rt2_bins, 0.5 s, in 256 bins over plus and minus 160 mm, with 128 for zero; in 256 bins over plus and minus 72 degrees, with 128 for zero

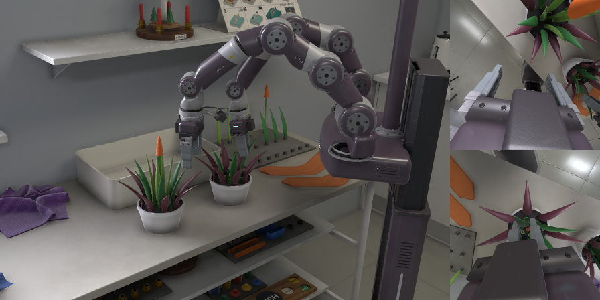R 407 -50 197, -21 6 -98, 17 99 2, 22. L 523 238 283, 0 0 -100, 0 -100 0, 94. Base. Camera 143 1649 922, 18 -90 -39, -98 -20 2

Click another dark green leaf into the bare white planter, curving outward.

0 128 128 109 127 129 127 255 128 128 128 128 128 128 0 128 128 128
